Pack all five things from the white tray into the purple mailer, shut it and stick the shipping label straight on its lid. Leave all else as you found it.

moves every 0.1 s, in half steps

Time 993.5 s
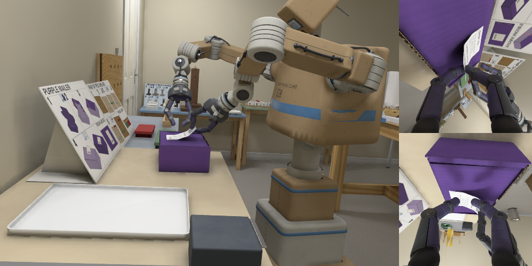C511 R485555562502587450599504511021t500481646i500518646e516481642 L500558549437564544426433492000t500505645i500494646e543485468

R508510480 L509520499
R504500492
hold
hold
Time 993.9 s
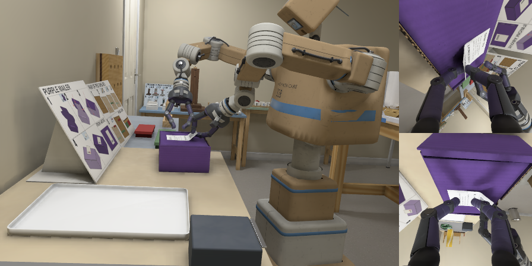C511 R486557560502587450599504511021t500481646i500518646e515482640 L501560549436563544427432492000t500505645i500494646e542488469

hold
hold
L502496499
hold
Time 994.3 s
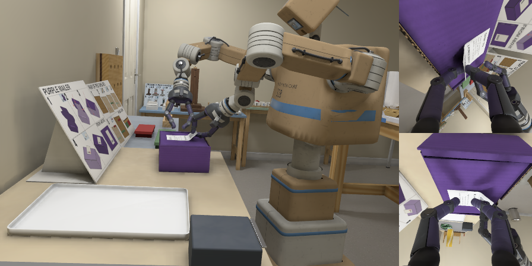C511 R486557560502587450599504511021t500481646i500518646e516482640 L501560549436564544427432492000t500505645i500494646e542488469

hold
R506510474
R509524450 L502498499
R508526458
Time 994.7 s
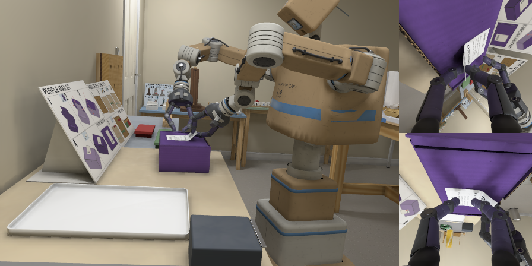C511 R486560555502587450599504511021t500481646i500518646e514484636 L501560549436564544427432492000t500505645i500494646e542488469

R504520481 Lt500491496i500512495
R504516495 L502498499t500497499i500504499
R504514499 L502496499t500501500i500499500
L500494500t500503500i500497500
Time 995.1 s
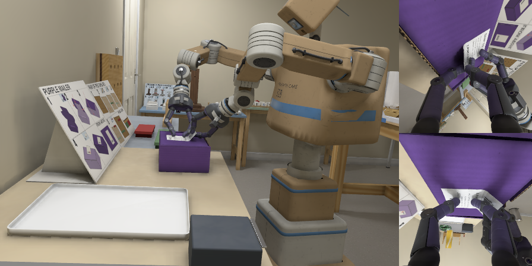C511 R486563552501586449599505511021t500481646i500518646e513486634 L501561549436564544427432492000t500506645i500493646e542488469

R503512501i500501501 L497492499t500505500i500495500
L497492499t500512500i500488500
L497492499i500487500
Rt500504499i500496499 L497494499i500487500
